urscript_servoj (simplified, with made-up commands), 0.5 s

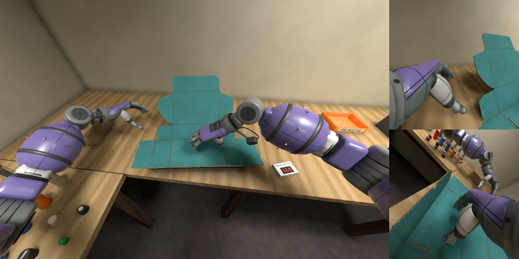R joints 81 42 -66 103 86 -60 -43, 473 -51 49, 13 4 -99, -1 100 4, 75, tips 15 2 124, 21 92 126, 4 92 125, -12 93 121. L joints 54 42 -18 79 90 -49 -5, 614 236 83, 13 -67 -73, -96 10 -26, 78, tips 15 0 125, 21 -92 126, 4 -95 126, -12 -94 121. Torso joints 440. Base. Head 0 46. Camera 163 0 474, 69 0 -72, 0 -100 0
right: servoj([1.4217, 0.7361, -1.1577, 1.7995, 1.4973, -1.0460, -0.7477])
right: rq_move(57)
right: set_thumb([0.015, 0.002, 0.124])
right: set_index([0.021, 0.092, 0.126])
right: set_middle([0.004, 0.092, 0.125])
right: set_ring([-0.012, 0.093, 0.121])
left: servoj([0.9508, 0.7336, -0.3093, 1.3812, 1.5656, -0.8531, -0.0893])
left: rq_move(47)
left: set_thumb([0.015, 0.000, 0.125])
left: set_index([0.021, -0.092, 0.126])
left: set_middle([0.004, -0.095, 0.126])
left: set_ring([-0.012, -0.094, 0.121])
set_torso([0.440])
set_base([0.000, 0.000, 0.0000])
set_head([-0.0013, 0.8044])

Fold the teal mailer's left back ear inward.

right: servoj([1.5116, 0.5190, -1.1379, 1.2867, 1.7775, -1.3229, -0.9068])
right: rq_move(55)
right: set_middle([0.004, 0.091, 0.125])
left: servoj([1.0382, 0.7298, -0.3708, 1.3060, 1.5895, -1.0243, -0.4277])
left: rq_move(91)
left: set_thumb([0.015, -0.009, 0.125])
left: set_index([0.021, -0.086, 0.126])
left: set_middle([0.004, -0.089, 0.125])
left: set_ring([-0.012, -0.093, 0.121])
set_head([0.0002, 0.8038])
